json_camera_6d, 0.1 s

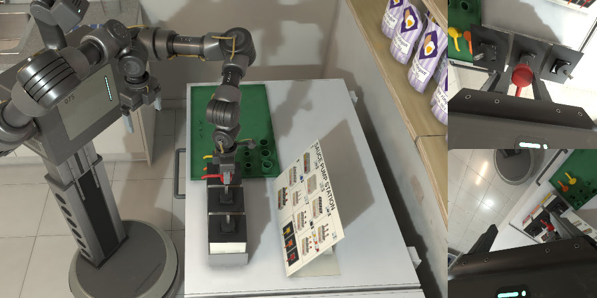R -237 -96 1295, 0 67 74, 58 -60 55, 110. L 9 89 1475, 1 67 74, 5 74 -67, 40. Base. Camera 1434, 0 -67 -74
{"right": {"position": [-0.237, -0.096, 1.295], "rotation": [-0.818, -0.426, 0.387, 0.576, -0.603, 0.552], "gripper": 0.110}, "left": {"position": [0.009, 0.089, 1.475], "rotation": [0.999, -0.039, 0.027, 0.047, 0.744, -0.667], "gripper": 0.040}, "base": [0.000, 0.000, 0.000]}

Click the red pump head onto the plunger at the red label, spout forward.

{"right": {"position": [-0.237, -0.096, 1.295], "rotation": [-0.818, -0.426, 0.388, 0.576, -0.603, 0.552], "gripper": 0.110}, "left": {"position": [0.011, 0.132, 1.436], "rotation": [0.999, -0.041, 0.022, 0.046, 0.740, -0.671], "gripper": 0.030}, "base": [0.000, 0.000, 0.000]}
